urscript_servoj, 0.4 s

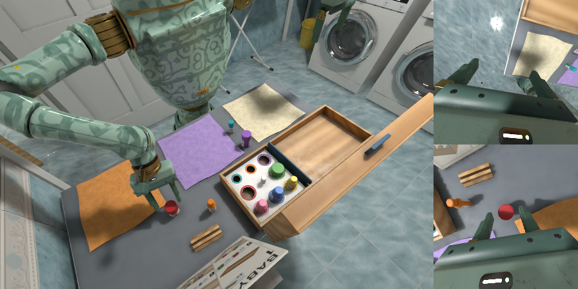R joints 114 65 -127 119 -141 67 -122, 498 -334 871, 41 -7 -91, -18 -98 -1, 55. L joints 5 133 1 118 151 -80 45, 386 386 1072, 0 0 -100, 0 -100 0, 110. Torso joints 283. Base. Camera 771 -288 1422, -52 27 -81, 56 83 -8
servoj([1.9829, 1.1258, -2.2200, 2.0740, -2.4650, 1.1670, -2.1208]) # right
rq_move(127) # right
servoj([0.0925, 2.3235, 0.0150, 2.0636, 2.6343, -1.3995, 0.7922]) # left
rq_move(0) # left
set_torso([0.283])
set_base([0.000, 0.000, 0.0000])

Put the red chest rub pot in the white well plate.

servoj([1.8988, 1.0891, -2.2171, 2.0182, -2.5094, 1.1043, -2.0620]) # right
set_base([0.000, 0.000, -0.0001])
